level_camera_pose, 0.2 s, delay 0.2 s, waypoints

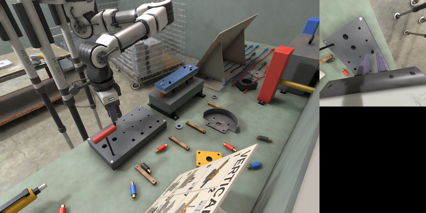R -188 407 473, 0 100 1, -53 0 85, 21. Base. Camera 1343, -3 62 78, 100 5 0
R453602368500600501447500585021 B500500500

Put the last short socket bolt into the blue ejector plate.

R453604368500600500447500585021 B501500500
